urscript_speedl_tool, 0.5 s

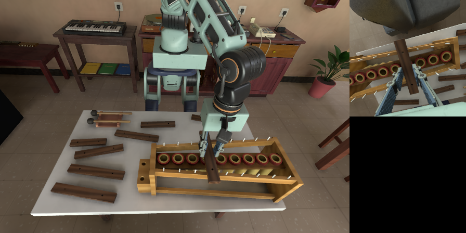R 132 430 290, -1 100 0, -100 -1 -4, 31. Base. Camera 1376, 4 71 71, 100 -5 0

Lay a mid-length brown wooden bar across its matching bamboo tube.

speedl(in_tool([-0.001, 0.001, 0.032, 0.00, 0.00, 0.00]), a=5)
rq_move(214)
set_base([0.000, 0.000, 0.000])
